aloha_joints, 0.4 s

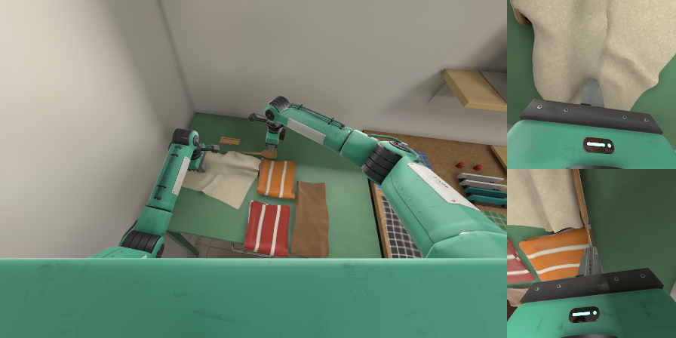R joints 62 17 -74 68 63 -85 -31, 678 -76 865, 1 3 -100, 98 -18 0, 1. L joints 24 10 -14 83 19 -99 -87, 618 221 794, 7 -9 -99, -98 17 -8, 0. Torso joints 725. Base. Head 0 55. Camera 126 -1 1505, 57 0 -82, 0 -100 0
[0.411, 0.170, -0.236, 1.455, 0.325, -1.731, -1.511, 0.00, 1.080, 0.289, -1.290, 1.188, 1.098, -1.481, -0.544, 0.01, 0.725, 0.000, 0.000, 0.000, 0.000, 0.961]

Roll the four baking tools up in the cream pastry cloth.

[0.406, 0.170, -0.236, 1.439, 0.325, -1.717, -1.515, 0.00, 1.079, 0.289, -1.288, 1.187, 1.097, -1.479, -0.540, 0.00, 0.725, 0.000, 0.000, 0.000, 0.000, 0.961]
